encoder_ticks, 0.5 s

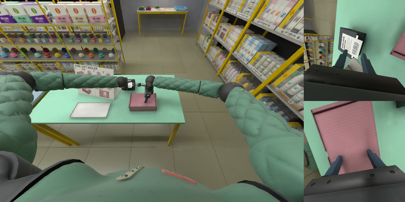R joints 69 19 -93 90 74 -66 -24, 744 130 93, 0 25 -97, 99 11 3, 76. L joints 77 52 -107 102 28 -53 -3, 865 329 125, 67 9 -74, -73 -10 -67, 42. Torso joints 818. Base. Head 6 50. Camera 142 11 792, 63 6 -77, 10 -99 0
2833,2263,988,3071,2885,1292,1770,76,2928,2643,836,3204,2367,1440,2012,42,818,0,0,2048,2115,2616

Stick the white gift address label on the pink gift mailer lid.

2840,2266,993,3082,2886,1282,1775,76,2928,2644,836,3205,2366,1439,2013,42,818,0,0,2048,2115,2616
